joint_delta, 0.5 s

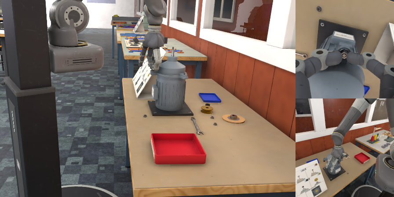R joints 4 22 12 126 -18 38 -68, 481 50 206, 0 0 -100, 30 95 0, 7, tips 0 -17 158, 30 109 168, 0 13 160, -30 113 166. Torso joints 762. Base. Camera -317 -1035 488, 55 77 -31, 82 -57 4

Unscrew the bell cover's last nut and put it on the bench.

R448497440499543498744493t500504498i500504497m500493497r500503498 B500500500
